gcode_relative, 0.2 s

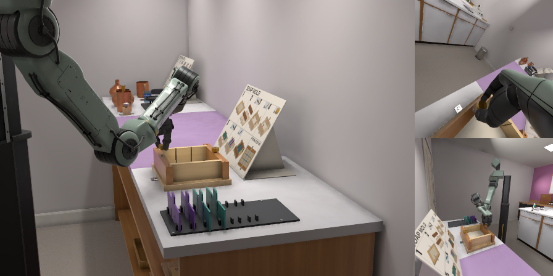R 29 599 122, 0 2 -100, -92 40 1, 10, tips 19 35 148, 21 75 150, 9 54 76, -14 52 67. Base. Camera 984 -833 559, -46 85 -24, 88 48 -1

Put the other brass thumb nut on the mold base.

G91 G1 X3.5 Y-4.0 Z-6.6 A-0.3 B0.1 C0.6 S0.0
